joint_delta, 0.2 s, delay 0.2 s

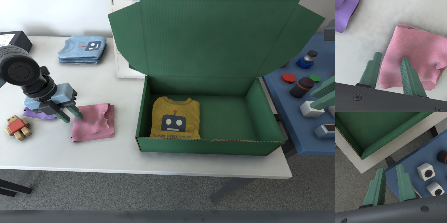R joints 149 72 -103 128 96 -89 -14, 427 -322 989, 21 1 -98, 92 -35 19, 19. L joints 109 60 -89 105 88 -78 56, 494 306 814, 0 -13 -99, 20 -97 12, 32. Torso joints 366. Base. Head 0 54. Camera 201 0 1257, 58 0 -81, 0 -100 0

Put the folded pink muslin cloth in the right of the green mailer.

R499500500500500501500500 L495493481493490521502500 B500500500
